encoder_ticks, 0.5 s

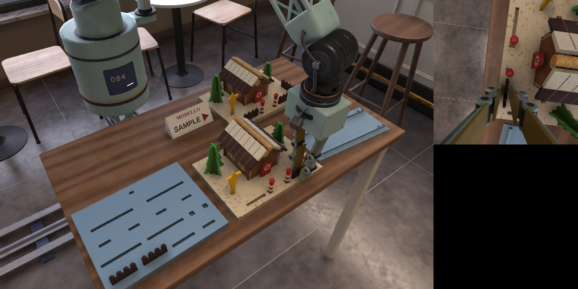R joints -13 53 81 0 45 -77, 921 202 44, 0 0 -100, -100 1 0, 21. Torso joints 152. Base. Camera 1289 -323 723, -59 40 -70, 57 82 -1
1904,2656,2974,2052,2564,1169,21,152,0,0,2048

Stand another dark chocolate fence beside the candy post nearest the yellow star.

1903,2650,2973,2052,2571,1170,22,152,0,0,2048
